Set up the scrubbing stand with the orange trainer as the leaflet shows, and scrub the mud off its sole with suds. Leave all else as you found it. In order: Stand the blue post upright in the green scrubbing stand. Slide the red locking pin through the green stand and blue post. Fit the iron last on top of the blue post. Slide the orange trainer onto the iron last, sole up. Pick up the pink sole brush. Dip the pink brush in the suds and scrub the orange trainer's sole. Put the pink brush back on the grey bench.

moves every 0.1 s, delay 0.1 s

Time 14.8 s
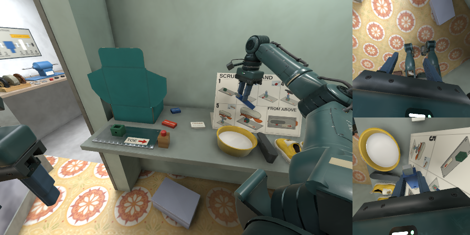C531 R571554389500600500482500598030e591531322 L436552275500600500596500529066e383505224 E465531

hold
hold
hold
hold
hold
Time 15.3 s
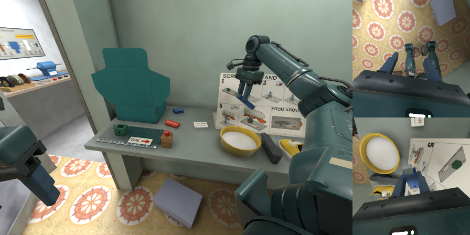C531 R571554389500600500482500598030e590531323 L436552275500600500596500529066e381505223 E465531

hold
R491498499501503501500
R480498498503507503500
R467498497505511505500
R458498497506513506500
R453498497507515506500
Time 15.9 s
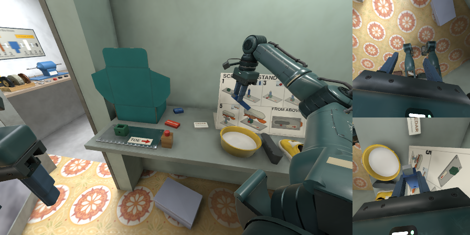C531 R564554388496600504491496600030e590531322 L436552275500600500596500529066e382505223 E465531

R451498497507516507500
R451498496507516508500
R451498496508516508500
R451498497508516507500
R451497497507517507500
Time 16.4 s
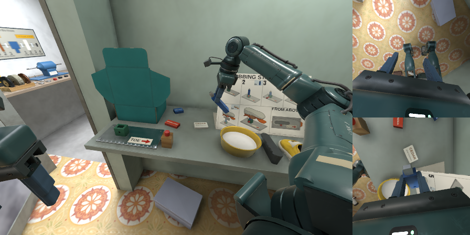C531 R538554386486597520521484596030e590532323 L436552275500600500596500529066e382505223 E465531

R451497497507517508500e489494508
R452497497507516508500e488492508
R453497497508516507500e484491510
R452497497507516507500
R452497497507516508500
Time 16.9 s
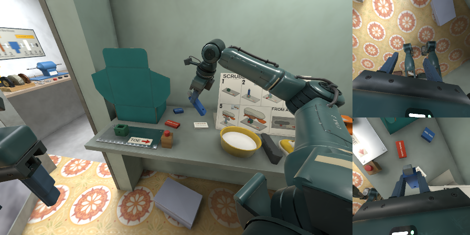C531 R513554385482591537551476583030e583529328 L436552275500600500596500529066e381505223 E465531

R453497497507516508500
R453497497508517507500
R453497497507517507500
R452498496507517508500e460490513
R454498496507516508500e460489510
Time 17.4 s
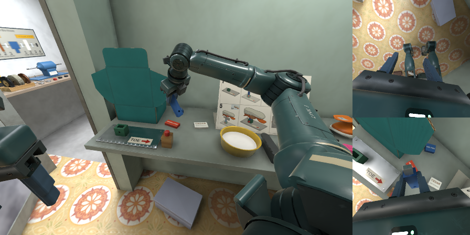C531 R487553384485583554576475560030e567525335 L436552275500600500596500529066e382505223 E465531

R455498496508516508500
R454499497508517507500
R455504497507516507500
R455506496507516508500
R455508496507516508500
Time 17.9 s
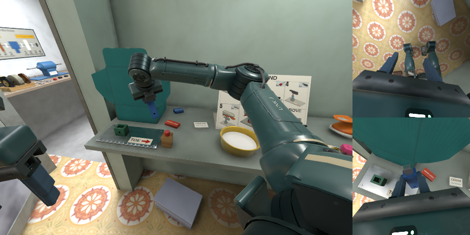C531 R463553382493573568593480532030e542522340 L436552275500600500596500529066e382505223 E465531

R454508496508516507500e443502493
R455508496508516507500e442503488
R457508495507516508500e442506484
R458508496507516507500
R461507497507515506500
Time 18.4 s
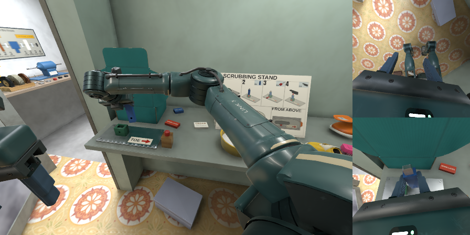C531 R439558380505563578600491501030e512524335 L436552275500600500596500529066e382505223 E465531

R470506497505511505500
R481503497503507504500
R492500499502504502500
hold
R500499500
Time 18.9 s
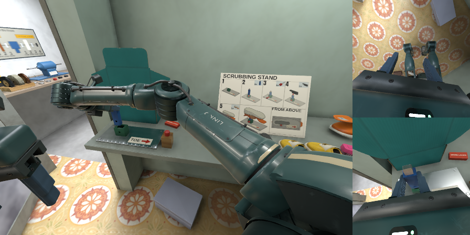C531 R425561378515557581598500482030e492529325 L436552275500600500596500529066e382505223 E465531

hold
hold
R502500500500499500500
R504501500
R506502500499500500500
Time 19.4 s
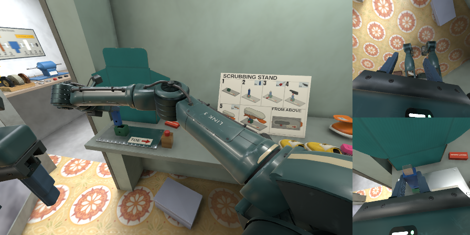C531 R426561378514557581599500483030e493529325 L436552275500600500596500529066e382505223 E465531

R505502500499500500500
R504503500499499500500
R502504500
R501504500
R500505500
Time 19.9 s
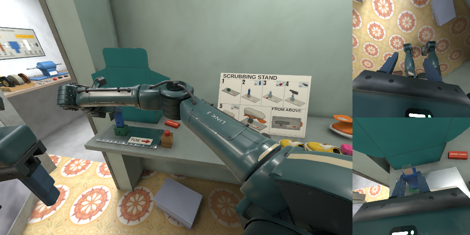C531 R428563379513559580599499484030e496529327 L436552275500600500596500529066e382505223 E465531

R500505500
R501505500
R501504499
R501504499
R500505500
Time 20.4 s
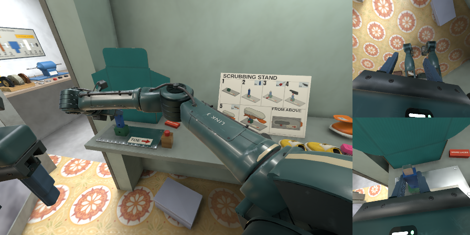C531 R428566379513559580599500484030e496531328 L436552275500600500596500529066e382505223 E465531

R500505500
R500505500
R500505500
R500505500
R500504500
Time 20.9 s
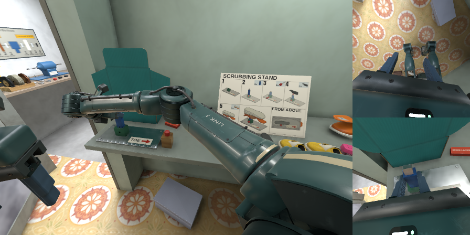C531 R428570379513559580599499484030e496533328 L436552275500600500596500529066e382505223 E465531

R500505500e498498499
R500505500e498498499
R500504500e500501500
R501504500
R501505500
